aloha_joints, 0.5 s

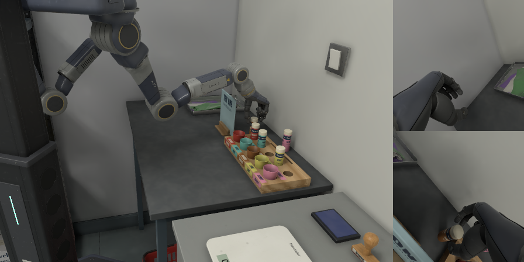R joints 25 37 26 69 -14 -65 -8, 502 -577 940, -4 -4 -100, 72 -69 0, 43, tips 15 18 124, 24 76 125, 6 76 125, -10 40 66, -22 39 59. L joints -37 30 5 98 -23 -68 31, 567 -43 1111, 41 -21 -89, -91 -3 -41, 28, tips 15 -25 125, 21 -68 126, 4 -68 125, -12 -69 121, -27 -71 109. Torso joints 695. Base. Camera -696 -636 1451, 87 22 -44, 26 -97 3
[-0.647, 0.524, 0.083, 1.714, -0.406, -1.195, 0.549, 0.29, 0.015, -0.025, 0.125, 0.021, -0.068, 0.126, 0.004, -0.068, 0.125, -0.012, -0.069, 0.121, -0.027, -0.071, 0.109, 0.443, 0.653, 0.459, 1.197, -0.252, -1.141, -0.132, 0.45, 0.015, 0.018, 0.124, 0.024, 0.076, 0.125, 0.006, 0.076, 0.125, -0.010, 0.040, 0.066, -0.022, 0.039, 0.059, 0.695, 0.000, 0.000, 0.000]

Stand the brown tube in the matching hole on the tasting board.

[-0.647, 0.525, 0.083, 1.714, -0.405, -1.195, 0.548, 0.29, 0.015, -0.025, 0.124, 0.021, -0.069, 0.126, 0.004, -0.068, 0.125, -0.012, -0.069, 0.121, -0.027, -0.071, 0.109, 0.444, 0.650, 0.459, 1.198, -0.250, -1.137, -0.133, 0.33, 0.015, 0.024, 0.124, 0.024, 0.071, 0.125, 0.006, 0.070, 0.125, -0.010, 0.040, 0.066, -0.021, 0.039, 0.059, 0.695, 0.000, 0.000, 0.000]
